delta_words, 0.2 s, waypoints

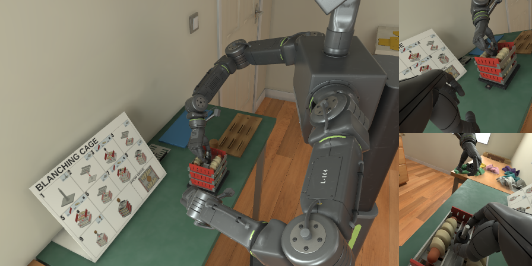R -8 740 851, 38 91 -19, -44 0 -90, 11, tips 13 23 105, 13 57 105, 5 37 56, -8 35 49, -18 34 45. L -30 722 620, 20 93 31, 59 14 -79, 18, tips 14 -18 90, 14 -61 91, 5 -36 62, -8 -34 56, -18 -33 50. Base. Camera 855, -3 59 81, 100 5 0

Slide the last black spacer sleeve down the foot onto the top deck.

R left 2 up 14 away 1 tipaway 0 open 3t500499500i500503500r500500500l500500500 L right 0 open 1t500500500i500500500m500500500r500500500l500500500 B500500500
